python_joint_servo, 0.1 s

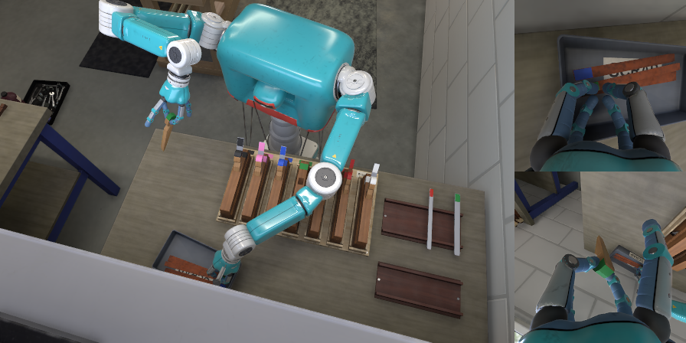R joints 117 62 -72 122 94 -99 10, 418 -175 292, 53 -15 -83, 27 96 0, 9, tips 0 -10 121, 76 0 122, 0 12 121, -75 0 122. L joints 82 27 -68 43 -101 57 -5, 715 141 22, 44 -21 -87, 67 -56 48, 14, tips 0 14 122, 13 0 122, 0 -14 123, -14 0 122. Torso joints 391. Base. Camera 760 392 1126, -34 -26 -90, -50 86 -7
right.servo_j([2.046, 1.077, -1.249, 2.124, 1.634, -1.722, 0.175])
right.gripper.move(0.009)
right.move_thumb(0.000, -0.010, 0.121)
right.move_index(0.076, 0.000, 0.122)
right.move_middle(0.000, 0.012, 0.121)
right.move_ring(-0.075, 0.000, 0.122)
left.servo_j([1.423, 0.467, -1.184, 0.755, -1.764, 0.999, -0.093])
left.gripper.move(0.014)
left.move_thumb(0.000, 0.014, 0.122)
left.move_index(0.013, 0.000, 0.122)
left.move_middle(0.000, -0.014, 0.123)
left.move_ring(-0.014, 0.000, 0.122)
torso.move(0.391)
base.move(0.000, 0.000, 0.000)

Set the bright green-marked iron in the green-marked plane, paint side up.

right.gripper.move(0.000)
right.move_thumb(0.000, 0.016, 0.100)
right.move_index(0.076, 0.000, 0.121)
right.move_middle(0.000, -0.028, 0.079)
left.servo_j([1.423, 0.472, -1.184, 0.761, -1.763, 1.001, -0.091])
left.gripper.move(0.033)
left.move_thumb(0.000, 0.023, 0.123)
left.move_index(0.022, 0.000, 0.123)
left.move_middle(0.000, -0.024, 0.123)
left.move_ring(-0.023, 0.000, 0.123)
base.move(0.000, 0.000, 0.001)
